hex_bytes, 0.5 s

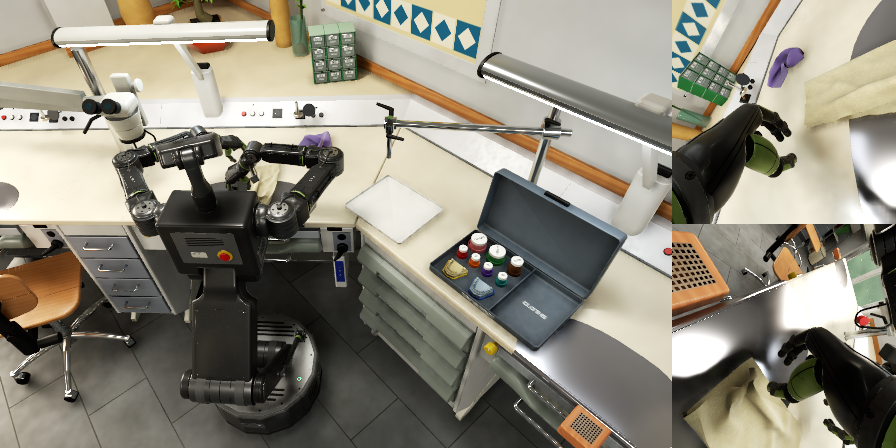R -460 1176 1378, 1 95 32, -98 8 -19, 39, tips 18 18 125, 23 76 127, 6 68 125, -10 40 66, -21 39 60. L -498 1173 1580, 5 97 22, -87 15 -46, 27, tips 15 -26 124, 24 -68 125, 6 -68 126, -10 -40 66, -21 -40 59. Base. Camera 1235, -4 71 70, 100 6 0

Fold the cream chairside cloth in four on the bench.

7F380C7E5800800800B557EE80F7FF7FF7E67FB8008008008008008008008008007F380A7E9800800800B7F800800800800800800800800800800800800800800800800800800
